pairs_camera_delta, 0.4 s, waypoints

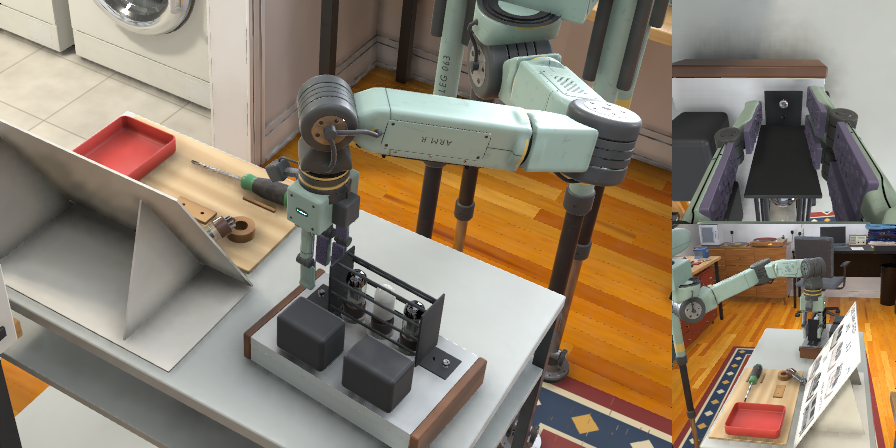R -22 56 1371, -5 76 65, 60 -50 62, 38. Base. Camera 1037, 4 -76 -65

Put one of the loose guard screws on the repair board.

position x=-2 y=+15 z=+14 rotation rx=-0.1 ry=-0.2 rz=+0.2 grip=-22 | base forward=+0 left=+0 turn_left=+0.0
